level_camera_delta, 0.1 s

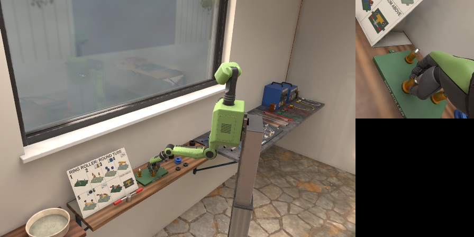R -122 1188 1747, -4 100 2, -98 -4 20, 13, tips 14 34 123, 24 63 125, 5 61 124, -10 43 56. Base. Camera 1243, 2 40 92, 100 -5 0

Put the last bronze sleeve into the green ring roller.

R500501500500500500487t502519493i497486495m500491495r500499501 B500500500
